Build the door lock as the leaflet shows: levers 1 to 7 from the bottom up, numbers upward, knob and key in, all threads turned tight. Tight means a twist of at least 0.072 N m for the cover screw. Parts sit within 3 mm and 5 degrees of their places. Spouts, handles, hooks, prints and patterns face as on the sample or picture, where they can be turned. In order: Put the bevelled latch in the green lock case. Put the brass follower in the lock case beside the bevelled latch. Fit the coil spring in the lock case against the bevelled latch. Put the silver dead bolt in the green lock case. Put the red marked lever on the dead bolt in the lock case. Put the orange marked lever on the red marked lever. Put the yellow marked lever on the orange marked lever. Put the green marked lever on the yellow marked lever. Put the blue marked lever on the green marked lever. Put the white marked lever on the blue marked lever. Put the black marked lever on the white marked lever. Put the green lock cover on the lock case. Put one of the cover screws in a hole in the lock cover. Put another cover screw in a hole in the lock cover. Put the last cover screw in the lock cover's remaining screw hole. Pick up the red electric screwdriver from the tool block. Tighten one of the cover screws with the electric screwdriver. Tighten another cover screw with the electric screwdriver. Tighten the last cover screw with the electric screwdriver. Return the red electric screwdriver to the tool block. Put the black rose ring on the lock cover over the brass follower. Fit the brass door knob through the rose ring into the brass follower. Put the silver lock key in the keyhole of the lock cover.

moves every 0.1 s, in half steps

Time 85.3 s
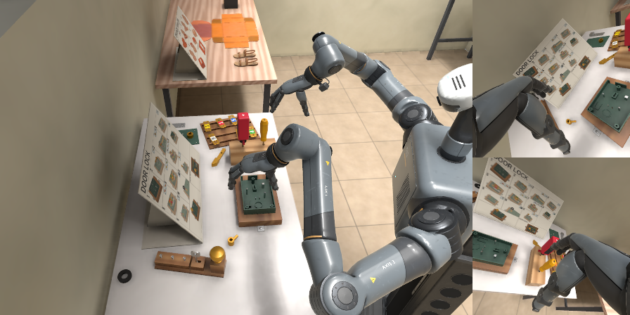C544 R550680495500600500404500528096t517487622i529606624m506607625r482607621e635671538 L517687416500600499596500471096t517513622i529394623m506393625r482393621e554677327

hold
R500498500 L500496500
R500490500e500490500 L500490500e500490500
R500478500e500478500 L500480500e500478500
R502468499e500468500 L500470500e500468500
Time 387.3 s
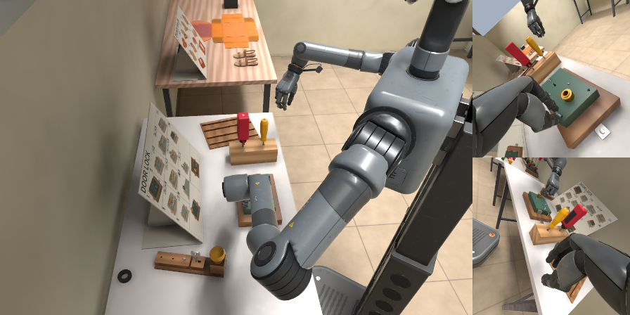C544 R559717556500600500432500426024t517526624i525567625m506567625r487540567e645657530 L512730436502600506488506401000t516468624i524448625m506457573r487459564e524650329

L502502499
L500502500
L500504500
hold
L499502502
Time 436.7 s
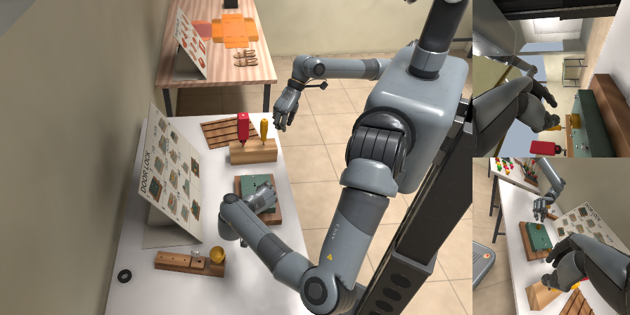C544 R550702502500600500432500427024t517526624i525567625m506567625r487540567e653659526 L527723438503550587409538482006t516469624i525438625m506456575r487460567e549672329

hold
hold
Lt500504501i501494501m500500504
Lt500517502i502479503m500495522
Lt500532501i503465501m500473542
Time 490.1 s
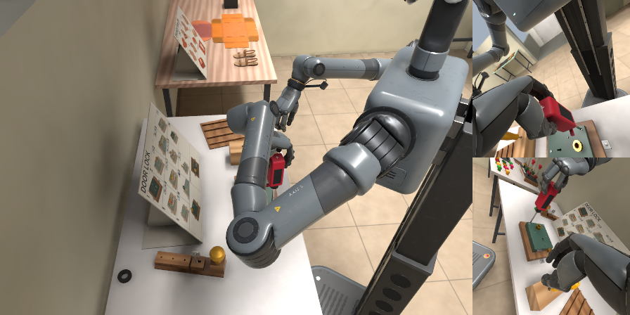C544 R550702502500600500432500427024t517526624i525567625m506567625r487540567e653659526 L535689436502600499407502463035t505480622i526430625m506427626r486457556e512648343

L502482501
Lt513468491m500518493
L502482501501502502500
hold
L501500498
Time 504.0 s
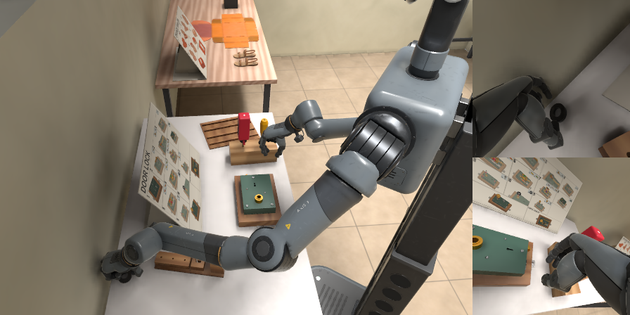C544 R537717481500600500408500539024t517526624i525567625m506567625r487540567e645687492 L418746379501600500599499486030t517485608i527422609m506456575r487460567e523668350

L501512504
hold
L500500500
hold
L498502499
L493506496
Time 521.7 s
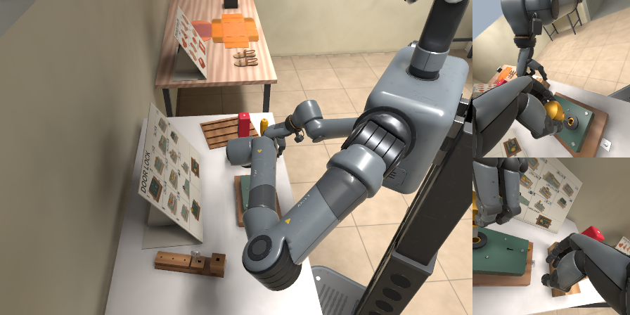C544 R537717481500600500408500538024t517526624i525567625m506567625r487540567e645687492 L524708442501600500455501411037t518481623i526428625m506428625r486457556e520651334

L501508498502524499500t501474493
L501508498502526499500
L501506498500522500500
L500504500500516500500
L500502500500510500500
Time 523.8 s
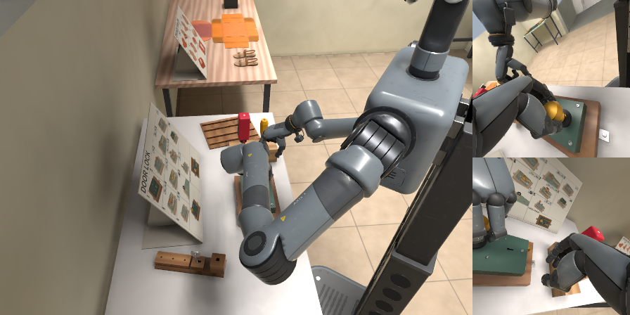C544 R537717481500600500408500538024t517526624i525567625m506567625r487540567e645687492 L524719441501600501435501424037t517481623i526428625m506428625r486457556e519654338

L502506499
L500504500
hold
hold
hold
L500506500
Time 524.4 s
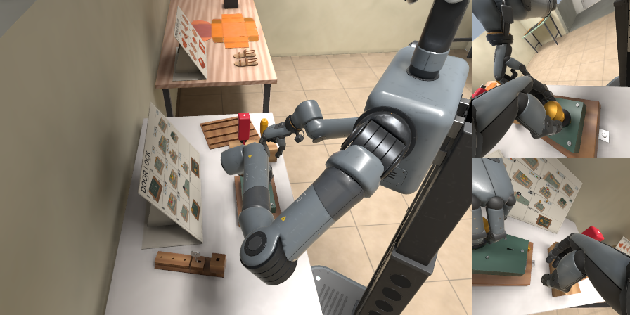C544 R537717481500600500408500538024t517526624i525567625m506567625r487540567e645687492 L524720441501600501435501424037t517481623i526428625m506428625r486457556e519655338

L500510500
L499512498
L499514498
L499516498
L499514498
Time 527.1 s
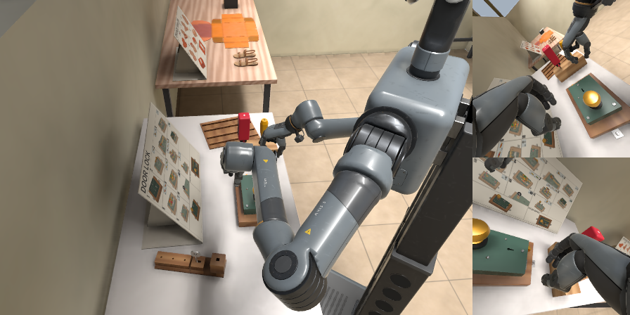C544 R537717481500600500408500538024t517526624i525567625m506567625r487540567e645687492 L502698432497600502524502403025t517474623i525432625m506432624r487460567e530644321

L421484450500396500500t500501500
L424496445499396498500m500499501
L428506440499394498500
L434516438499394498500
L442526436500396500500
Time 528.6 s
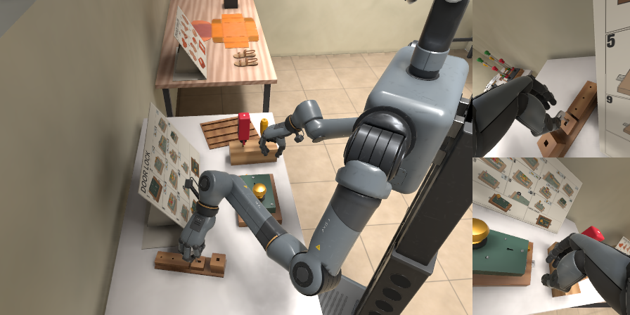C544 R537717481500600500408500538024t517526624i525567625m506567625r487540567e645687492 L472728388500600500551500586026t517475623i525432625m506432625r487460567e547681344

L502504499500500500500
L502500499
hold
L501500502
L499502504500502500500
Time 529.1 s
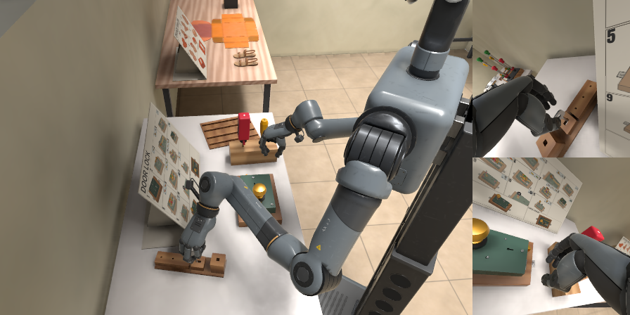C544 R537717481500600500408500538024t517526624i525567625m506567625r487540567e645687492 L472728388500600500551500586026t517475623i525432625m506432625r487460567e547681344

L499506504
L501514502
L501520502
L500524500
L500518500
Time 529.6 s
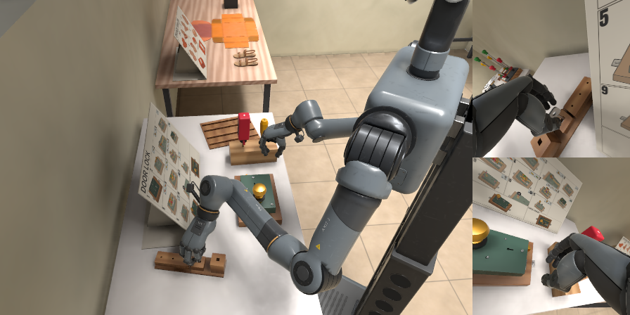C544 R537717481500600500408500538024t517526624i525567625m506567625r487540567e645687492 L472733389500600500552500585026t517475623i525432625m506432625r487460567e547681345

L500508500
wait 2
Lt500499501i500503500m500502500
Lt500496501i499506500m500505500
Lt500495500m500505500
Lt500494500i499506500m500505500
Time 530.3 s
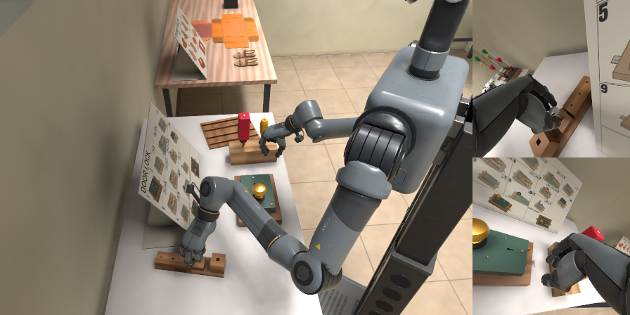C544 R537717481500600500408500538024t517526624i525567625m506567625r487540567e645687492 L472733389500600500552500585019t517472624i525437625m506436625r487460567e547681345

Lt500494500i499506500m500505500
Li499506500m500505500
Lt500495500i499507500m500505500
Lt500494500i499507500m500505500
Lt500494500m500505500
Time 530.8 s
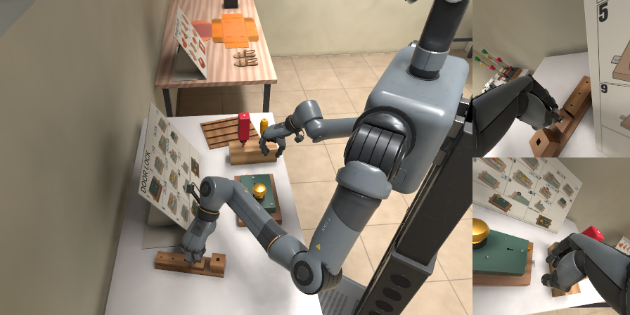C544 R537717481500600500408500538024t517526624i525567625m506567625r487540567e645687492 L472733389500600500552500585004t517464624i524445626m506443625r487460567e547681345

Lt500499500i500503499m500506500
Lt500496498i500505498m500501499
Lt501492497i499507498m500501498r500500498
Lt502486495i499506497m500502497r500500497
Lr500500497
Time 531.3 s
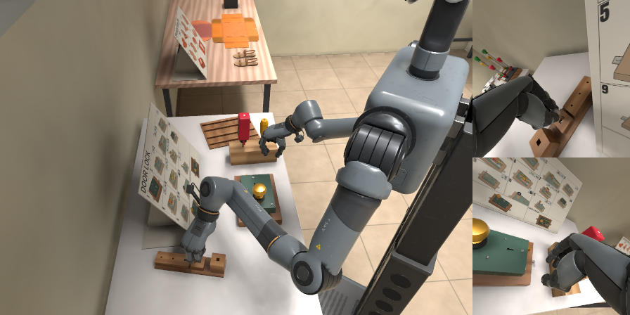C544 R537717481500600500408500538024t517526624i525567625m506567625r487540567e645687492 L472733389500600500552500586000t517463624i524447626m506448623r487460565e547681345

Li499508497m500502499r500500497
Lt501489497r500500497
hold
Lr500500497
L500492500
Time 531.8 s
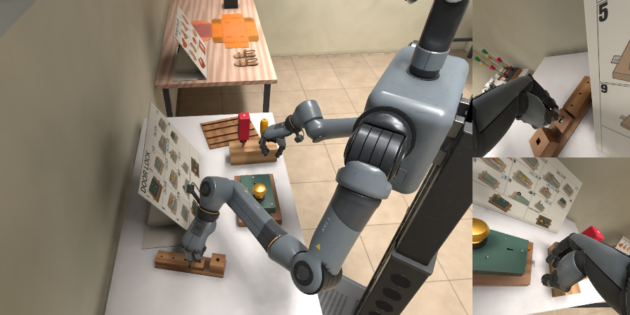C544 R537717481500600500408500538024t517526624i525567625m506567625r487540567e645687492 L472733389500600500552500586000t516462624i524447626m506447623r487460561e547681345

L500484500
L500476500r500499498
L502470499
L502458501500502500500e493492490
L503446503500508500500r500499498
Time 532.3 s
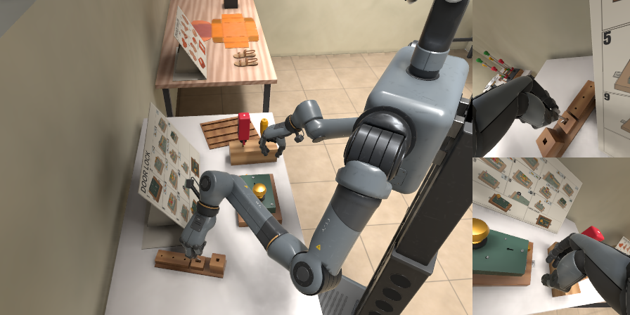C544 R537717481500600500408500538024t517526624i525567625m506567625r487540567e645687492 L472726389500600500552500585000t516462624i524447626m506447623r487459558e547680344

L508440512500536500500
L515438523500568500500
L521440529500588500500e503444418
L525448534500598500500e504430413
L529456542500602500500e506426421
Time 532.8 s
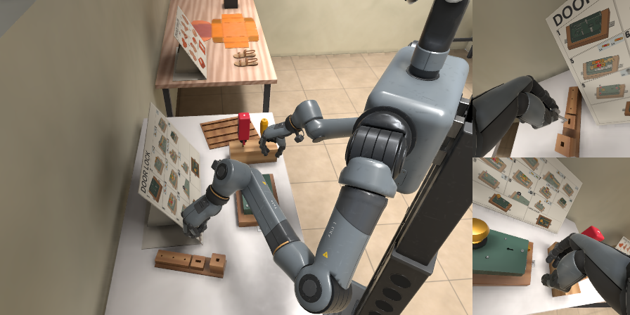C544 R537717481500600500408500538024t517526624i525567625m506567625r487540567e645687492 L477710395500600500593500537000t516462624i524447626m506447623r487458556e547669327

L534462551501602502500e503424432
L541468561501604502500e496424445
L547476569502602499500e483428463
L552482578502602499500e467430479
L556486586502602499500
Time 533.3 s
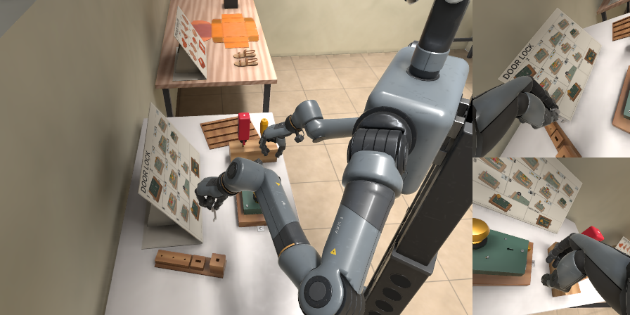C544 R537717481500600500408500538024t517526624i525567625m506567625r487540567e645687492 L489703412499600500583501444000t516462624i524447626m506447623r487458556e543649314

L561490593502602499500t503489497m500503499r500499500
L564496596501602498500
L561500595501602498500
L557502588502602499500e423504571
L552506578502602499500e432524580
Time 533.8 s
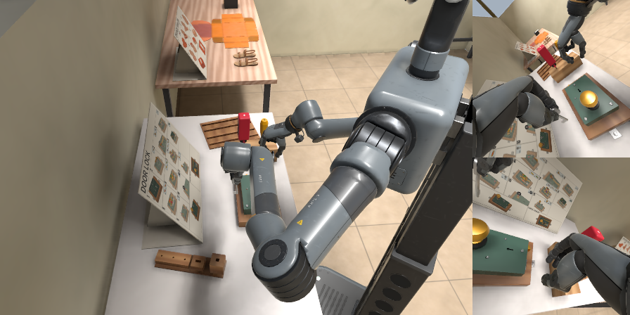C544 R537717481500600500408500539024t517526624i525567625m506567625r487540567e645687492 L506702437499600500500500400000t517462624i524447626m506447623r486457556e522641326

L551510573501602498500
L544516564499604498500
L537520556499602498500
L531524549499602498500
L527528542499600498500
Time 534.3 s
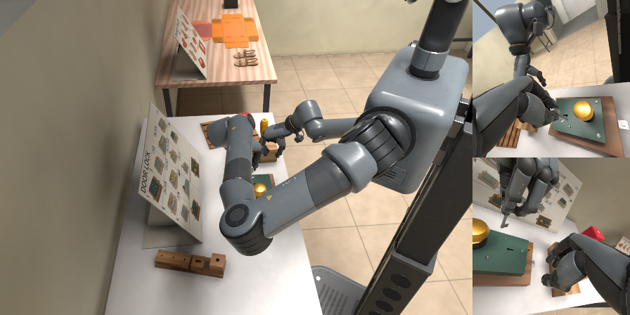C544 R537717481500600500408500539024t517526624i525567625m506567625r487540567e645687492 L517708452500600500418500443000t517462624i524447626m506447623r486457556e508650355

L524534533501588498500
L520540525502572499500
L510540514501544502500
L504534505
L499520498500502500500
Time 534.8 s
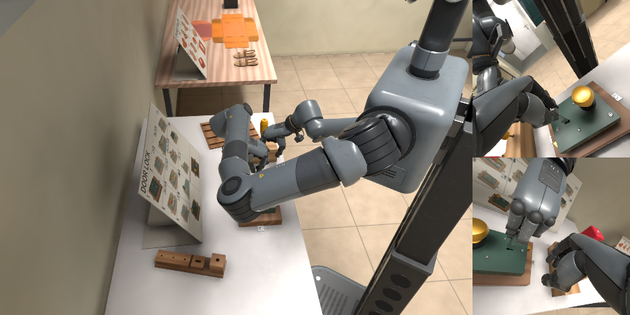C544 R537717481500600500408500539024t517526624i525567625m506567625r487540567e645687492 L521718458501600500400501494000t517462624i524447626m506447623r486457556e506655375

L499506498m500504498
hold
hold
hold
hold
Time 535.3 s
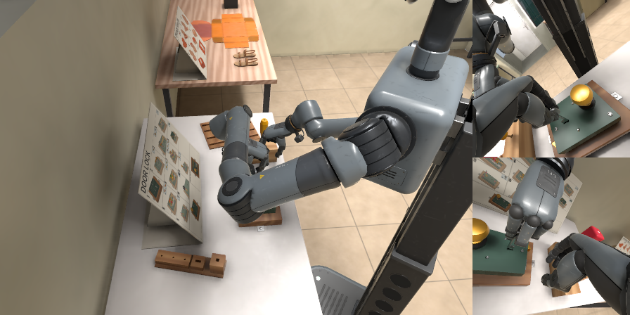C544 R537717481500600500408500538024t517526624i525567625m506567625r487540567e645687492 L521718458501600500400501494000t517462624i524447626m506448623r486457556e507655375

L499504498502504499500
L501508498504506501500
L502506499504506501500
L500502500502506499500
L500502500
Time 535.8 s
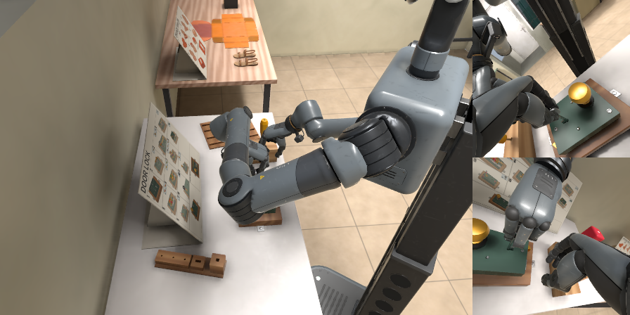C544 R537717481500600500408500538024t517526624i525567625m506567625r487540567e645687492 L521720458501600502400501499000t517462624i524447626m506448623r486457556e507655375

hold
hold
hold
L502498499502500499500
hold
L500500500
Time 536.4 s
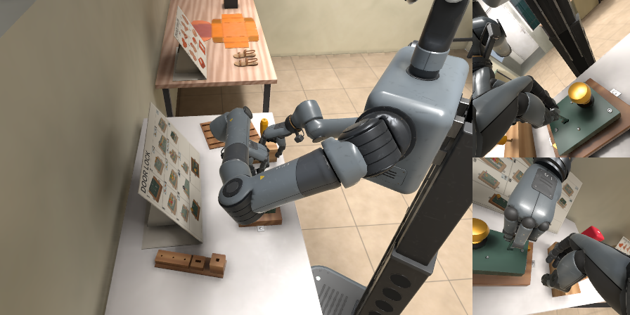C544 R537717481500600500408500538024t517526624i525567625m506567625r487540567e645687492 L521720458502600503400502499000t517462624i524447626m506448623r486457556e507656375

L498502501
L500504500
hold
L500502500
L500502500
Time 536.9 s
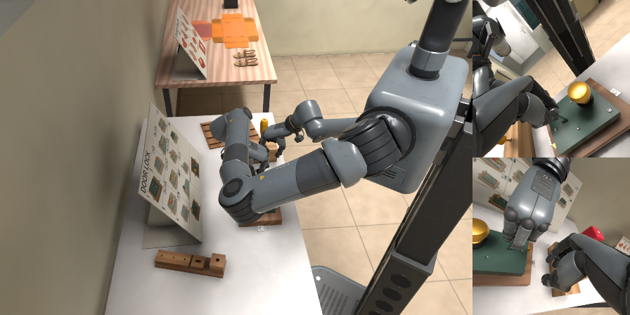C544 R537717481500600500408500538024t517526624i525567625m506567625r487540567e645687492 L521721458502600503400502499000t517462624i524447626m506448623r486457556e507656375

L500504500
L500506500
hold
hold
hold
L500504500
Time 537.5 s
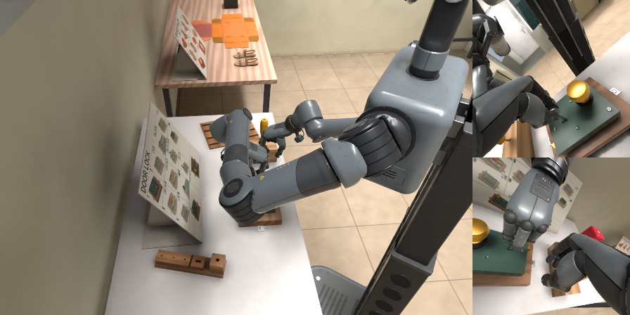C544 R537717481500600500408500538024t517526624i525567625m506567625r487540567e645687492 L521722458502600503400502499000t517462624i524447626m506448623r486457556e507656375

L500508500
L500510500
L500508500
L502506499
L502504499
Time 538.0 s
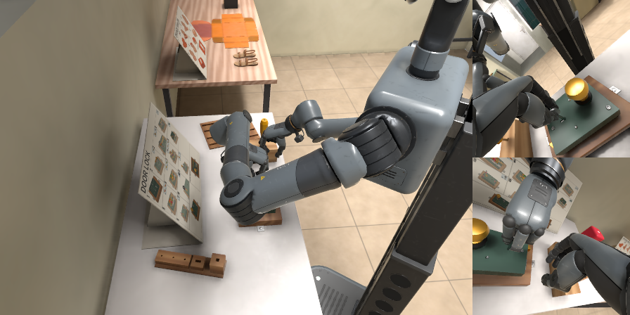C544 R537717481500600500408500538024t517526624i525567625m506567625r487540567e645687492 L521724458502600503400502499000t517462624i524447626m506448623r486457556e508657376

L500504500
L500504500
hold
hold
L499500498
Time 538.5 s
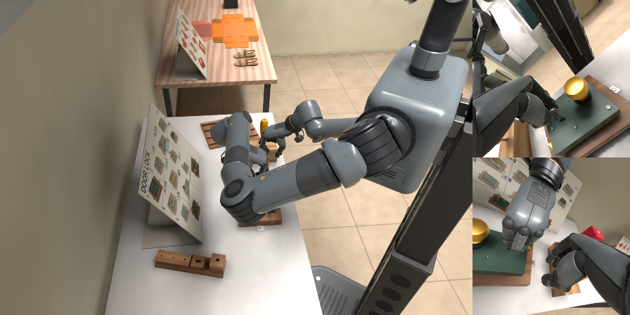C544 R537717481500600500408500538024t517526624i525567625m506567625r487540567e645687492 L521725458502600503400502499000t517462624i524447626m506448623r486457556e508657376

hold
hold
hold
L500504500
L500510500
L500512500
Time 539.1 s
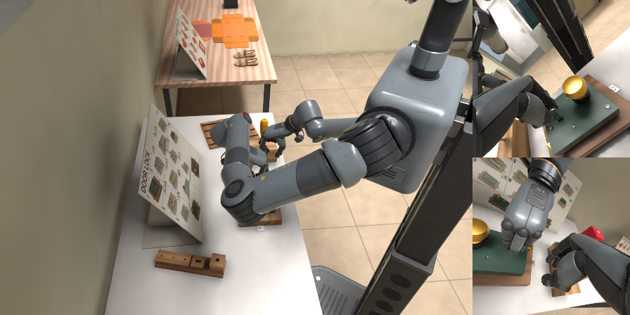C544 R537717481500600500408500538024t517526624i525567625m506567625r487540567e645687492 L521726458502600503400502499000t517462624i524447626m506448623r486457556e508658376

L500510500
Lt503490496i499508497m500505497
hold
hold
hold
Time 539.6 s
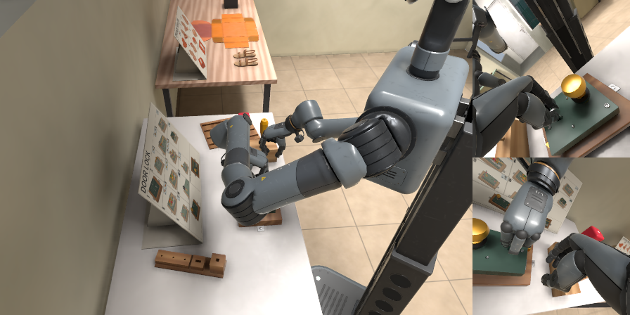C544 R537717481500600500408500538024t517526624i525567625m506567625r487540567e645687492 L521727458502600503400502499000t517463623i524447625m506449622r486457556e509658376

L500500500t501492498i500506498m500502499
Lt500497500i500502500m500501500
Lt500501500i500499500m500499500
Li500499500m500499500
Lt500502499i500497500m500498499
